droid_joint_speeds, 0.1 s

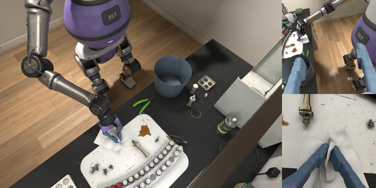R joints 48 39 -57 70 -139 56 37, 662 -361 25, 52 -6 -85, -12 -99 0, 2. L joints 52 53 -19 111 -51 89 -31, 388 199 432, -14 -87 -46, -99 10 13, 100. Torso joints 237. Camera 899 -431 862, -37 33 -87, 65 76 1

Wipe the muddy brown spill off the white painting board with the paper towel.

[0.17, -0.01, 0.03, 0.22, 0.03, 0.34, 0.08, 0.97, 0.01, -0.02, -0.02, -0.02, -0.01, 0.00, 0.00, 0.00, 0.000]
